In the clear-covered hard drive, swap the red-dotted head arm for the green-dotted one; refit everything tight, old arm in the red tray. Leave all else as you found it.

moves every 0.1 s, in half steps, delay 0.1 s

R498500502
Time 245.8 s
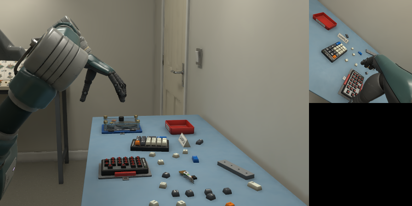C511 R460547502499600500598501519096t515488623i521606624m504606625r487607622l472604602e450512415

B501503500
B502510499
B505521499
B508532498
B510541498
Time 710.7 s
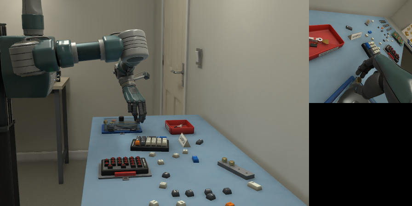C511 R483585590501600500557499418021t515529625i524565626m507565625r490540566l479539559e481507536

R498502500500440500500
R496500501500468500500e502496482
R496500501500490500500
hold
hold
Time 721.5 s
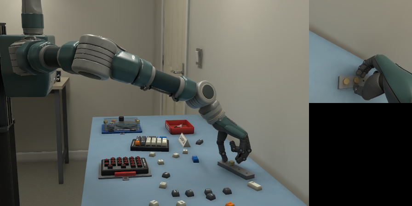C511 R560590490500600500600500497023t515528624i524566625m506566625r490540566l478539559e461513460

R497508503500500500500
R496500501
hold
hold
Rt500502500i500498500m500497500
Rt500504500i500495500m500495500
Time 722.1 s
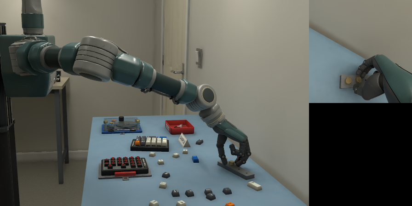C511 R560592490500600500600501498023t515528624i524566625m506566625r490540566l478539559e462514461

Rt500504500m500495500
Rt500504500i500495500m500495500
Rt500504500i500495500m500495500
Ri500495500m500495500
Rt500504500i500495500m500499500
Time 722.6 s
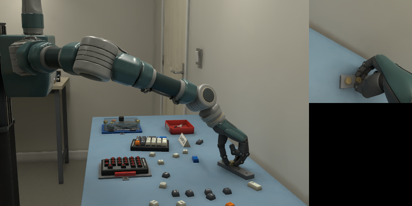C511 R560592490500600500600500498010t515533624i524559626m506558626r490540566l478539559e462514461

Rt499500500i500498500m500499500
Rt500505498i500498499m500497498
Rt501510497i499496498m500494497r500500497l501501498
Rt501510497i499497498
Ri499496499r500500497l501501497
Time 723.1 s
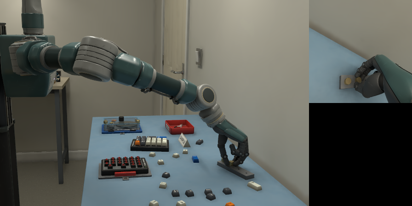C511 R560592490499600500600501498008t515534624i524557625m506558625r490540564l479540558e462514461

Rr500500497l501500498
Rr500500497l500500498
Rr500500497l500500498
Rt501510497i499495498r500500497l500500498
R498496502l500501498
R498492502r500501497l500501498
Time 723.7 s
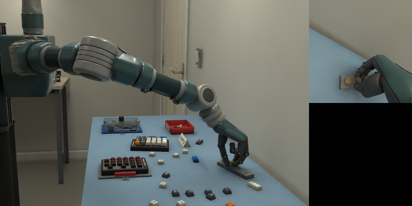C511 R560592490500600500600500498008t515534624i524557626m506558625r490540560l479540555e462514461

R498486502l500501498
R497482503l500501498
R497466503r499501499
R495448505l500501499
R483432523500492500500
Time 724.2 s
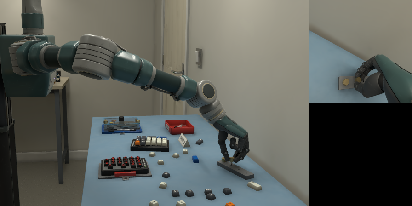C511 R560588490500600500600500498008t515534624i524557625m506558625r490541557l478541552e461513460

R470428545500484500500r500501499e481470486
R450454573500480500500e484474488
R435484597500476500500e490488492
R428498607500474500500e497494497
R428498607500476500500t501512497i499494498m500494498r500501500e502494502
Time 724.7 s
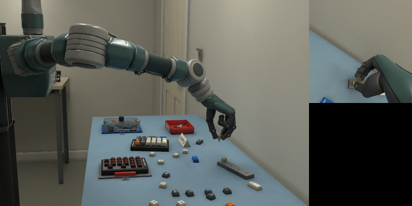C511 R548575508500600500599500515008t515534624i524557625m506558625r490542556l478542551e457506457

R428500609500476500500e508492510
R428500609500474500500
R428500607500474502500
R428498607502474502500
R428498607502474500500
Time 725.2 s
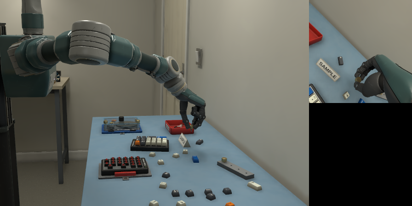C511 R529575536500600500593500537008t515534624i524557625m507558626r490543556l478542551e461504462

R428500607500476500500e531490539
R428500607500476500500e535488548
R428498607500474500500e536492553
R429498605500474500500e537494559
R431500606500476500500e537496565
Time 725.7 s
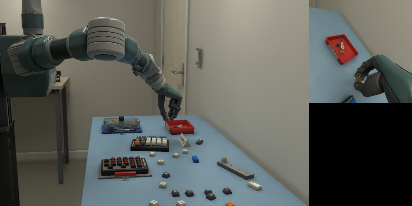C511 R512575563500600500583500556008t515534624i524557625m507558626r490543556l478542551e468502472

R431500606500476500500e536496571
R428498607500474500500t502512496e534496581
R428498607500474500500e531498586
R429500605502476500500e526502589
R434502600502476500500
